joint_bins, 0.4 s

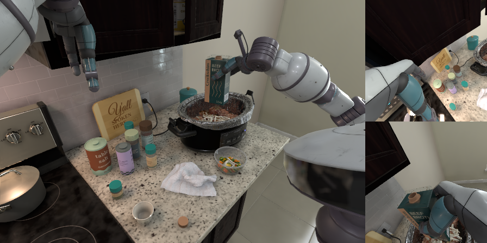R joints 117 59 -54 119 47 -98 129, 778 -302 344, 70 36 -62, 41 -91 -8, 51, tips 21 22 153, 30 93 155, 6 94 155. L joints 155 51 -76 103 -90 101 -128, 657 224 467, 0 0 -100, -100 0 0, 119, tips 21 14 152, 30 -130 154, 6 -130 154. Torso joints 365. Camera 136 278 620, 73 -45 -51, -52 -85 0

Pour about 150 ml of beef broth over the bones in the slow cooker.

130 129 125 129 125 129 126 77 128 128 128 128 128 128 128 128 128 128 128 128 128 128 128 128 255 128 128 128 128 128 128 128 128 128 128
